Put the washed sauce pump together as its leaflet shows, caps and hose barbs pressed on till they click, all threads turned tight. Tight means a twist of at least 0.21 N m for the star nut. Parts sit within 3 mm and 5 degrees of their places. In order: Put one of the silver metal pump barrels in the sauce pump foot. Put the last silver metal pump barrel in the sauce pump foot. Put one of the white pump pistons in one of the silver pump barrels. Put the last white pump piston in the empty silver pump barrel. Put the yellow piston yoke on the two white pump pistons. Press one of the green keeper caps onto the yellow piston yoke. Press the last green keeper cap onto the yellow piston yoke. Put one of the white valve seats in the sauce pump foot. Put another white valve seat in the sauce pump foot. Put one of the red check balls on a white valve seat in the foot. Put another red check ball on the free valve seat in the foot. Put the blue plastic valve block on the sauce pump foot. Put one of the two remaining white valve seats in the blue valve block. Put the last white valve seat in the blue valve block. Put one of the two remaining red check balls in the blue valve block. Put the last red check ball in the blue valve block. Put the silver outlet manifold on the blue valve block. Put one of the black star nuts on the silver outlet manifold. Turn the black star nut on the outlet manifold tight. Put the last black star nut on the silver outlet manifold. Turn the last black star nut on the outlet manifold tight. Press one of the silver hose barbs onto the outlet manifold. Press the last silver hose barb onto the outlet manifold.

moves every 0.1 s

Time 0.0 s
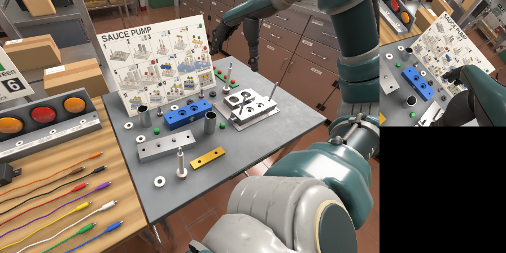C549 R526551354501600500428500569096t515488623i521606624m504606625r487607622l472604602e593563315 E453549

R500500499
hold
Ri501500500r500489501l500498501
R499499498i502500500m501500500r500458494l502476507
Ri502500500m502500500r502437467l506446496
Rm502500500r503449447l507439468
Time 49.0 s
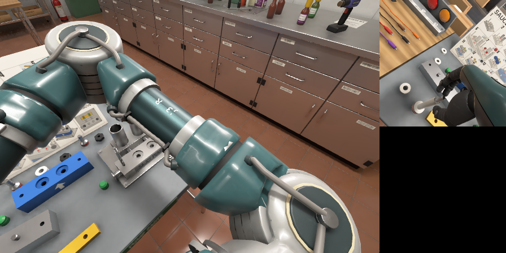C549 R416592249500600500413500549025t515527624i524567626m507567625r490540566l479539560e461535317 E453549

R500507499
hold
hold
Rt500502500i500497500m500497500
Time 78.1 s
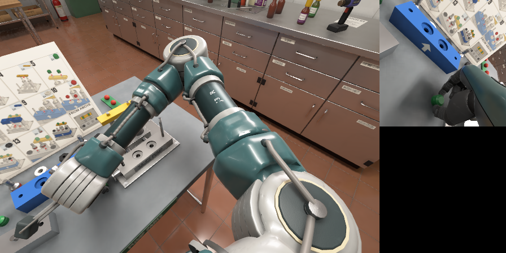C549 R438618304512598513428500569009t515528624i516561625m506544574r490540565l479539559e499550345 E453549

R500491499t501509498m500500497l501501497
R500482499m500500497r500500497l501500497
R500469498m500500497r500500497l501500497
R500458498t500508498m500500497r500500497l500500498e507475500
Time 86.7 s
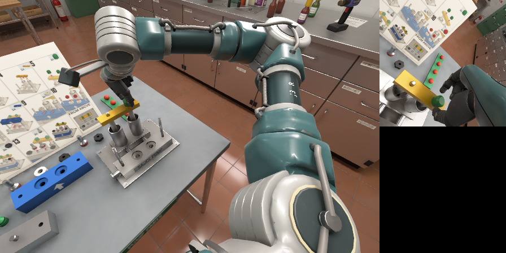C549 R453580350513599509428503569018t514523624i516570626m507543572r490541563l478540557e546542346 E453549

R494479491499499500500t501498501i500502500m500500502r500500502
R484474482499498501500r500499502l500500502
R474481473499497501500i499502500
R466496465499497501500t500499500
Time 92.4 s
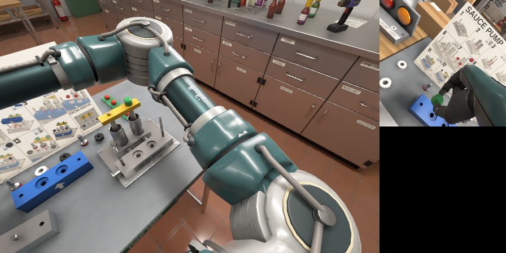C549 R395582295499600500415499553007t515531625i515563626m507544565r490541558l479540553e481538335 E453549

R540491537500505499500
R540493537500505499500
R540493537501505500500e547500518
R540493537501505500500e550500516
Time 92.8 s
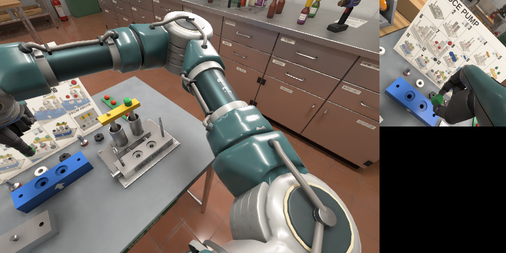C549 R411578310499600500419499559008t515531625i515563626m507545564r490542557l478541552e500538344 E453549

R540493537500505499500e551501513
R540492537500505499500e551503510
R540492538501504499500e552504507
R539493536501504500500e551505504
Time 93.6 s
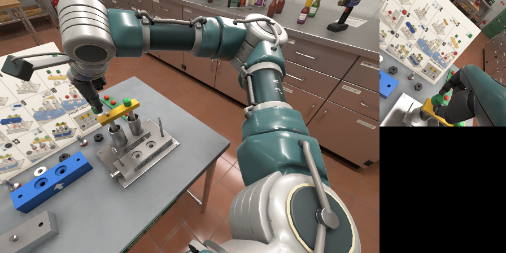C549 R440574338499600500427500568008t515531625i515563626m507545564r490542557l478541552e536541348 E453549

R512502510
R506502504
hold
hold
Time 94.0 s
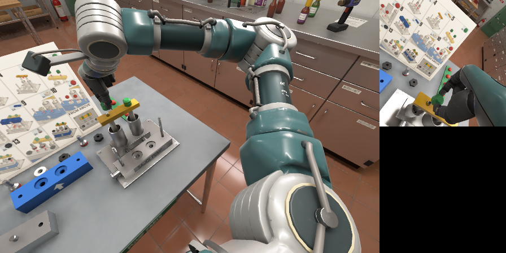C549 R443575341500600500427500569008t515531625i515563626m507545564r490542557l478541552e540543347 E453549

hold
R500501498500501500500
R500502497
R500502496499500501500
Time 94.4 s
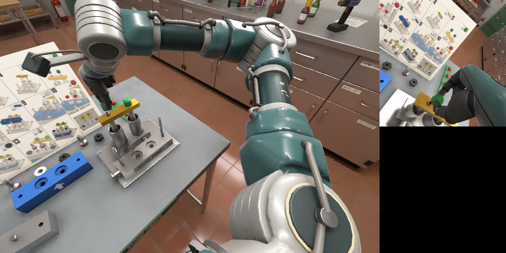C549 R443575341500600500428500569008t515531625i515563626m507545564r490542557l478541552e540543347 E453549

R500502495
R501502496498500501500
R500502496
R500502497
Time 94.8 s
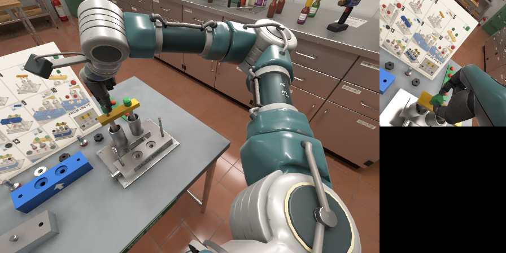C549 R443576340499600498428501569008t515531625i515563626m507545564r490542557l478541552e541543347 E453549

R500502497
R500502498
R500502499
R500502499
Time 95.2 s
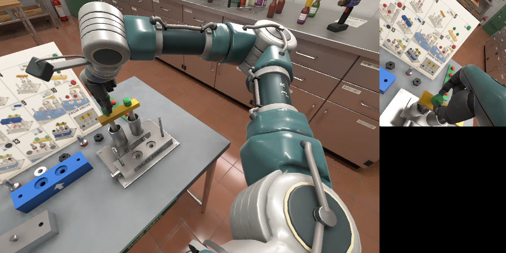C549 R443577340499600497428501569008t515531625i515563626m507545564r490542557l478541552e541544347 E453549

R500503499
R500504498
R500505498
R500504499
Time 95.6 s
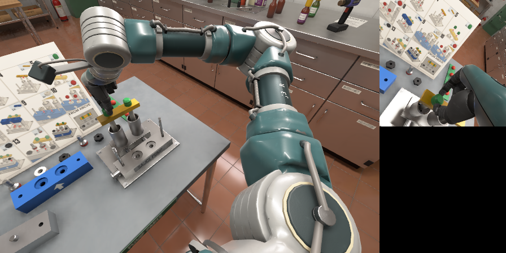C549 R443579340499600497428501569008t515531625i515563626m507545564r490542557l478541552e541545347 E453549

R500504499
R500499498
R500499499
hold
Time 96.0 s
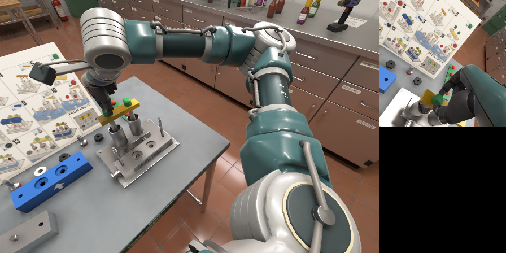C549 R443579340499600497428501569008t515531625i515563626m507545564r490542557l478541552e541545348 E453549

hold
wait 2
Ri501490497
Rt502519494i503481493m499500501r500500501l501500501
Rt504530488i506471487
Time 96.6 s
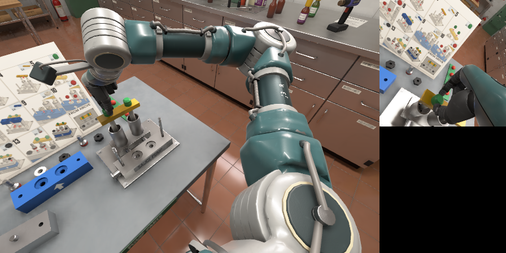C549 R443579340499600497428501569007t515531625i515562626m506545565r490542558l478541553e541545347 E453549

Rt505535485i507467484m500500499r500501500l500500499
R501501498r500501498
R501502498t504534485
R500504499m500500499l500501499
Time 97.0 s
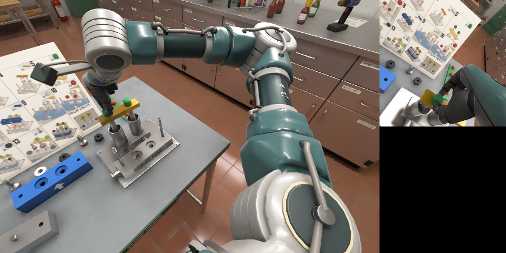C549 R443579340499600497428501569006t516532625i515562625m507545564r490543557l478541551e541545347 E453549

R500505499
R500507499
R501509499
R501510499
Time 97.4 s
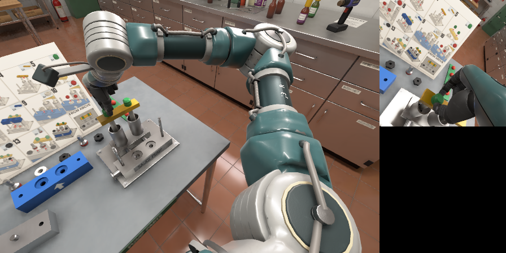C549 R443580340498600498428500569006t516532624i515562625m507545563r490543556l478542551e541545348 E453549

R501512499
R501513499
R499500499500500500500
R499500499500500499500
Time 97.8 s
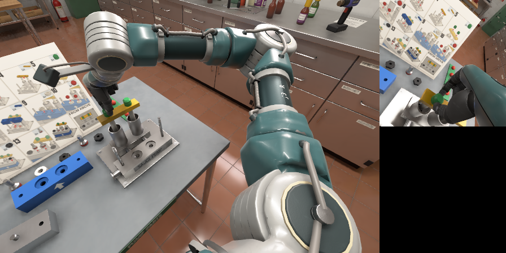C549 R443580340498600498428500569006t516532624i515562626m507545563r490543556l478542551e541546348 E453549

hold
hold
hold
hold
R500499499
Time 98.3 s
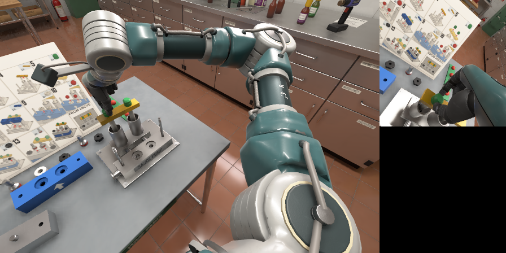C549 R443580340498600498428500569006t516532624i515562625m507545563r490543556l478542551e541545348 E453549

hold
R500500498
hold
R500500498
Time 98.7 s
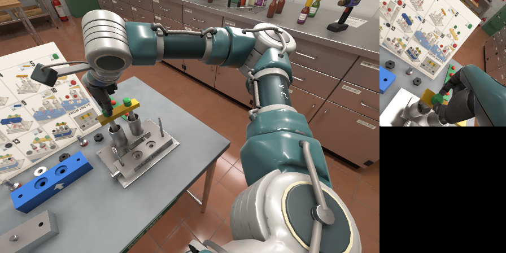C549 R443580340498600498428500569006t516532624i515562625m507545563r490543556l478542551e541545347 E453549

hold
Rt503530487i506470486
Rt501514495i503486495
Rt500499500i500501500
hold
Rt500499500i499501500
Rt500499500i499501500
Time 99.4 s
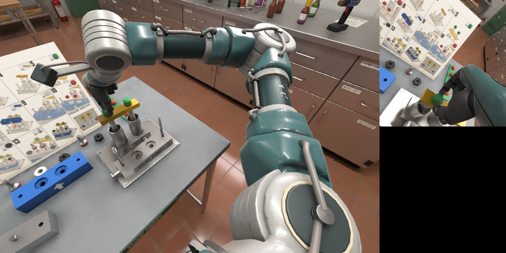C549 R443580340498600498428500569010t516530625i515565626m507545563r490543556l478542551e541545347 E453549

Rt500497500i500503500
Rt500492500i500507500m500500502r500499502l501498502
Rt499493500i500505500m500499507r500498506l500499503
Rt499497500m500501507r500500505l501498506
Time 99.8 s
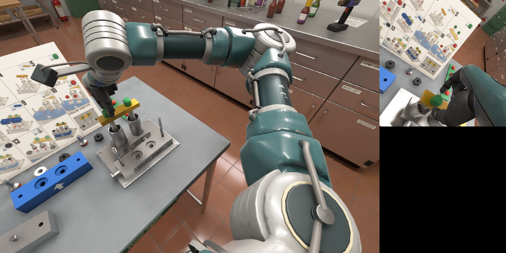C549 R443580340498600498428500569019t515523625i515570626m507544568r490541560l478541553e541545347 E453549

Rm500500506r500499503l500499503
R500496498i500499500m500500502r500500502l501498503
R500491498499500499500m499500502r500500502l501499503
R500488498m499500502r500500502
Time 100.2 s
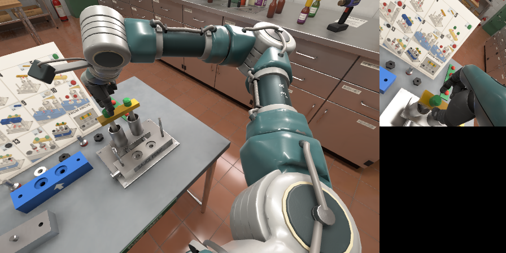C549 R443578340499600497428501569018t515524625i515570626m506544571r490541563l479539558e541545347 E453549

R500490498r500500502
R500494498m500500502r500500502
Rr500500502l500500501
Rr500499501
Rm500500501r500499501
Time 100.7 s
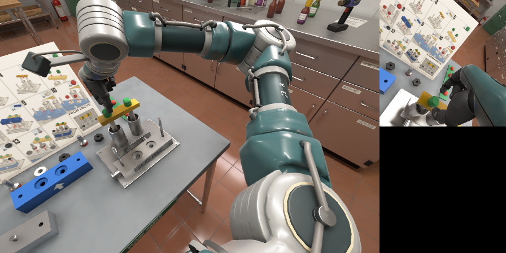C549 R443576340499600497428501569018t515524625i515570626m506544574r490541566l479539560e540544347 E453549

hold
Ri500501500
Rt500495501i500507501
Rt499483501i499519501
Rt500472500i500528499
Rt500470498i500527497
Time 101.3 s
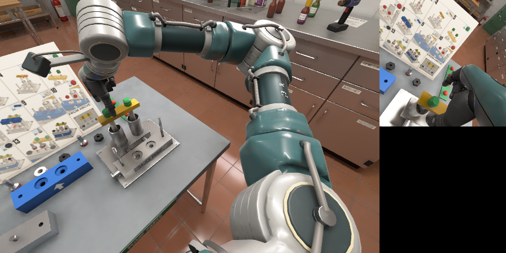C549 R443576340499600497428501569051t515502626i515594626m506544574r490540566l479539560e540544347 E453549

hold
hold
hold
hold
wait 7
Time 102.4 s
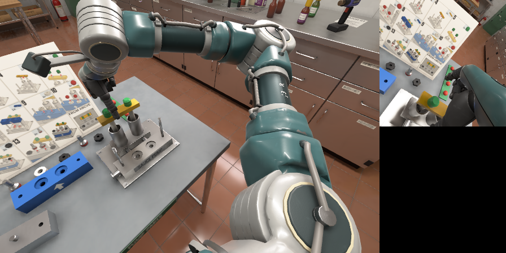C549 R443576340499600497428501569071t515488623i515605624m506544574r490540566l479539560e540544347 E453549

R493503494501497500500t500508502i500499501
R484506488502495500500t500514502i500493502
R473512481503491500500t500515500i500489502
R465515475503489500500t500512495i500488501
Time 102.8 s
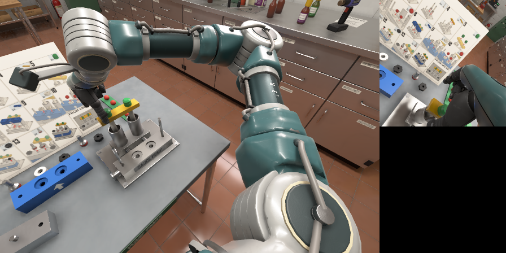C549 R435579335499600500422500562051t515503624i515594627m506544574r490540566l479539560e534544348 E453549

R459518472503487499500t500510488i500494499e460502502
R456518470504486499500t501511484e456502500
R456519469504486500500t500505491i500495491e454505497
R456519468504485500500t500505493i500490484e455507495
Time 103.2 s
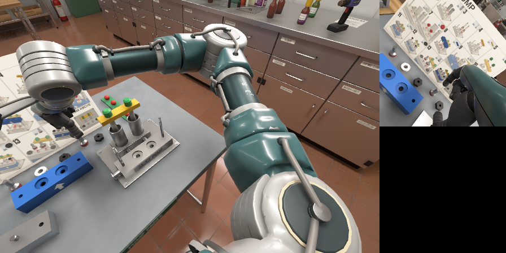C549 R420586325501600504412499548037t516514610i515588624m506544574r490540566l479539560e517545348 E453549

R456520469504485500500t500502497i501490483e456509493
R456519469504485500500t501506497i501497502m500500499r500500499l500501499e456507490
R456520469504486500500t501501499i500503501m500499500r500501500l500501500
R456519469504486500500t500502500i500497497r500500499
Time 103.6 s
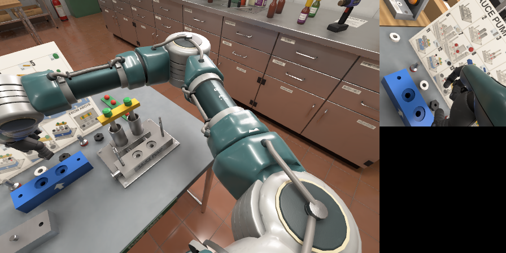C549 R403594313501600510404498529028t516518607i516580616m506544574r490540566l478539559e498548344 E453549

R456519469504486500500t500506499i501489490m500500498r500500498l501500498
R456519469504485500500t500498500i500500496m500501500r500499500l501500500
R456519470504485500500t500497500i500503498m500500501r500500501e461509478
R456520470504485500500e461509475
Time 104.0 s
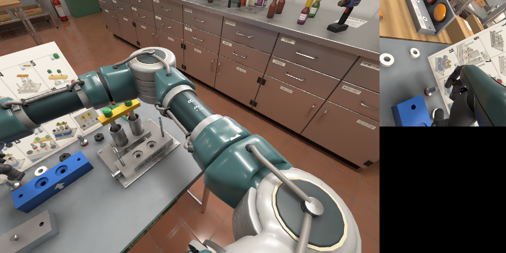C549 R382603300499599516400498506028t516517607i516577608m506544574r490540566l479539559e481552336 E453549

R456520470504486501500l500500501e462511472
R456520469503486501500e463514469
R458519471503486500500e465513467
R460518472503487500500e469512466
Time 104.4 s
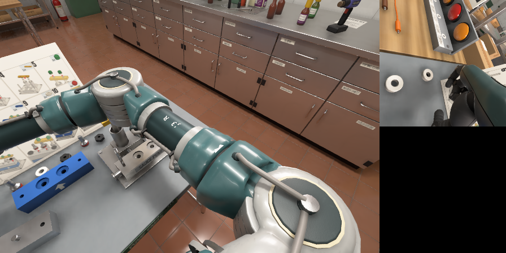C549 R365611289497598520401499486029t516517607i516578607m506543575r490540566l479539560e466556324 E453548

R466517476503488500500e472511467
R472512480503490501500
R481509487502493501500
R488506491501496501500
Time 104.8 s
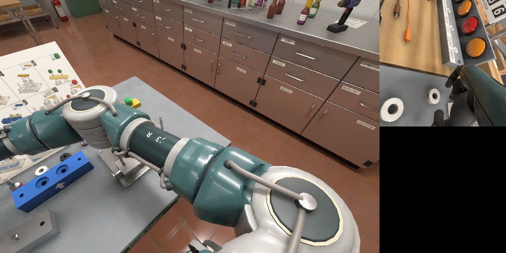C549 R354616282494597523404500473029t516517607i516578607m506543575r490540566l479539560e456560313 E453549

R494502496
R498500498
hold
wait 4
R502500500
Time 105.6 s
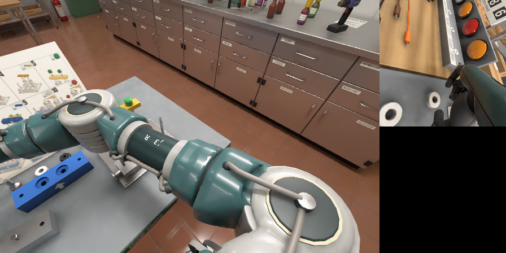C549 R353616281493597523404500473029t516517607i516578607m506543575r490540566l479539560e455561311 E453549

hold
hold
hold
R500507500t500501500i500498501e500510498
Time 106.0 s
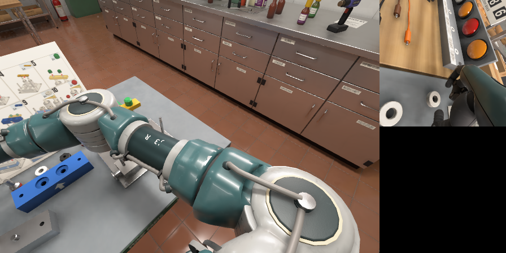C549 R353616281493597523404500473029t516517607i516578607m506543575r490540566l479539560e455561311 E453549

R500514501t500503500i500498500m500500499r500500499l500500499e500517497
R501518500t500501500r500499500l500499500e499518496
R501514500r500500501
R501508499r500500501
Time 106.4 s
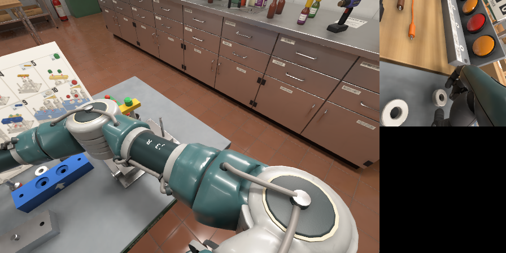C549 R353622282493597523404500473026t516518607i516576607m506543574r490540566l479539560e456567310 E453549

Rm500500501
Rl500501500
Rt500503500i500498501
Rt501509500i501492501
Rt501512500i501488501
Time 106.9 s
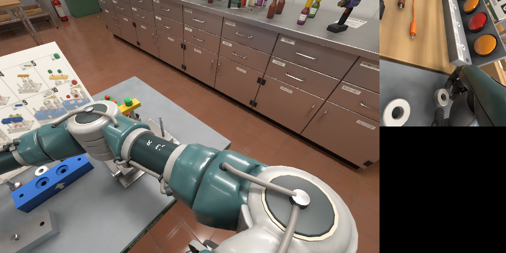C549 R353623282493597523404500473022t516521607i516573608m506543575r490540567l478539560e456567310 E453549

Ri501488500
Rt500502500i500499499
Rt500496498i501498497m500500499r500500499l500500499
Rt500499497i501495496m500500497r500500497l500500497
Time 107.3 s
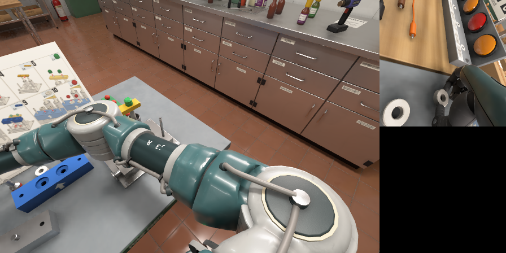C549 R353623282493597523404500473015t517525608i517568609m506543575r490540567l478539560e456567310 E453549

Rt500501498l501500497
R501498499t500504499m500500497r500500497
R501490499t501506499i501495499m500500497r500500497l501501498
R501480499i501494499m500500497r500500497l501500498
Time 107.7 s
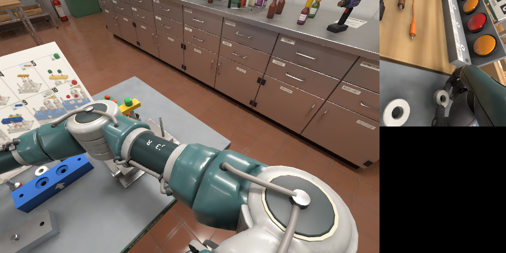C549 R353623282493597523404500473015t517524606i517566607m506543571r490540563l479539557e456567310 E453549

R500465499i501493499m500500497r500500497l500500498
R501454499m500500497r500500497l500500498
R504446500500499500500m500500497l500500498
R508444503m500500497r500501497l500501498e503471508
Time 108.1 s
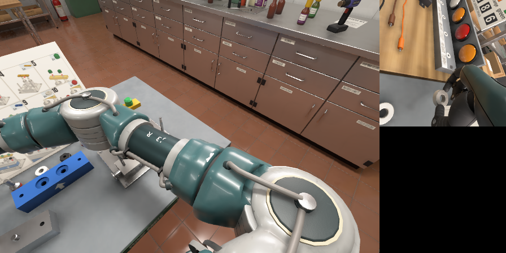C549 R353608282493597523404500473015t517525607i517566608m506543567r490540560l479540554e456559312 E453549

R517446508e510470515
R527453512m500501498l500501498
R539466518
R547477521m500501498r499501499l500501499
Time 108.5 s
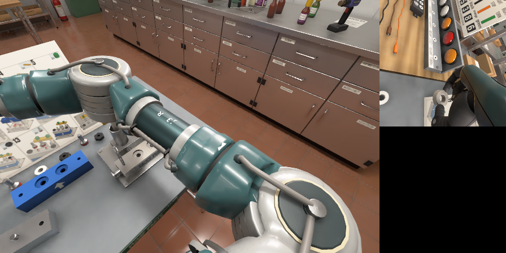C549 R361587285493597523404499472015t517525607i517566608m506544564r490541557l478541552e463548321 E453549

R552489524
R553496524e544499537
R553500525501500499500r500502499e545500533
R553501524e548500530
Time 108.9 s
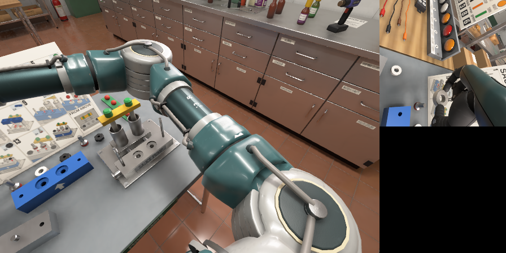C549 R384584296493597523404499472015t517525607i517566608m506545563r490542556l478542551e480547336 E453548

R553502524
R552500524
R552500524
R552501524
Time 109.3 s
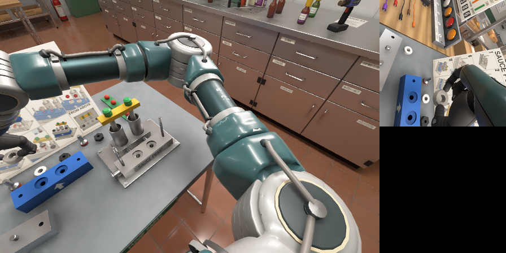C549 R405583306493597524404500472015t517525607i517566608m506545563r490543556l478542551e501548345 E453549

R553501524e559502513
R553501524
R553501524501500500500
R552501523
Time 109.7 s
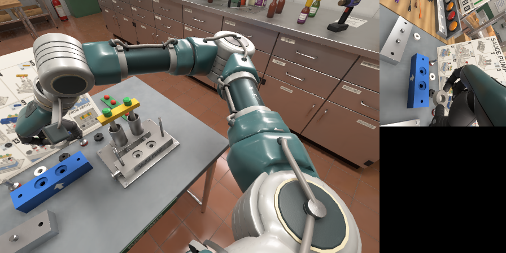C549 R423583315493597523404500472015t517525607i517566608m506545563r490543556l478542551e525550349 E453549

R552500523
R552500523
R552502524
R551505523
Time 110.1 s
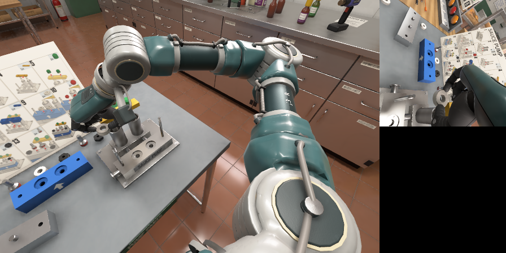C549 R444583325493597524404499472015t517525607i517566608m506545563r490543556l478542551e551552345 E453549

R548514522
R544525520
R534536515
R523543510
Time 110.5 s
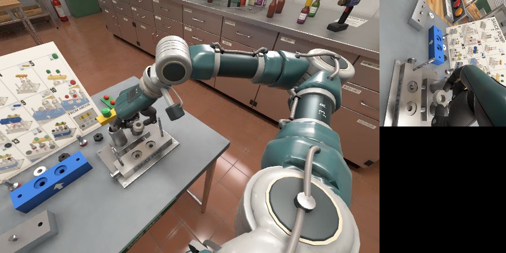C549 R464593334493597523404499472015t517525607i517566608m506545563r490543556l478542551e571554336 E453549

R511543505501500499500
R504537502
R501526500
R501517499
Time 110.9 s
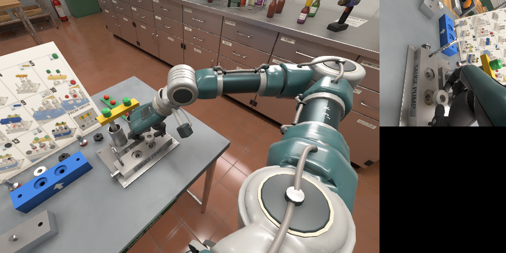C549 R468608336493597523404500472015t517525607i517566608m506545563r490543556l478542551e575556333 E453549

R501509499
R500503498
hold
hold
hold
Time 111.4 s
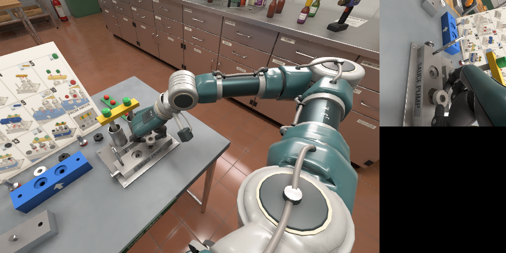C549 R468610336493597523404500472015t517525607i517566608m506545563r490543556l478542551e575556333 E453549

hold
R499499498
hold
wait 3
R499500498500500499500
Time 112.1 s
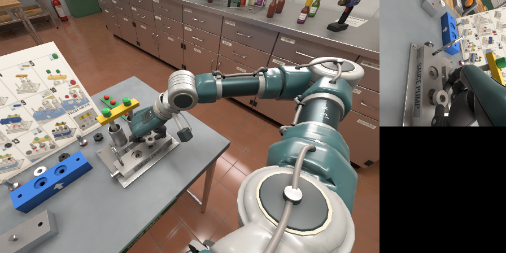C549 R468610336493597523404500472015t517525607i517566608m506545563r490543556l478542551e575556333 E453549

hold
R499501498500500498500
R499501498499500498500
R499501497499500498500
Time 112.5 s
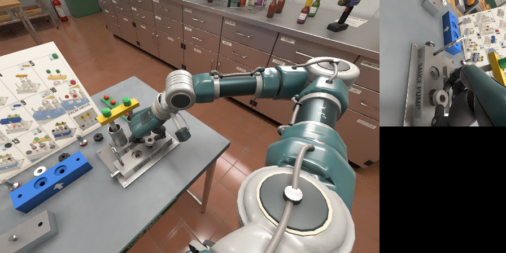C549 R467611335496597522404502472015t517525607i517566608m506545563r490543556l478542551e573557334 E453549

R499500498500500498500
R500500498500500498500
R499500498500500498500
R499501497
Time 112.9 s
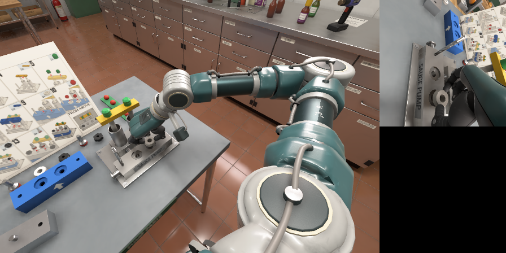C549 R467611335499597522404505472015t517525607i517566608m506545563r490543556l478542551e572557335 E453549

R499501497500500498500
Re498497502
R499501498499500498500
R499501498500500498500
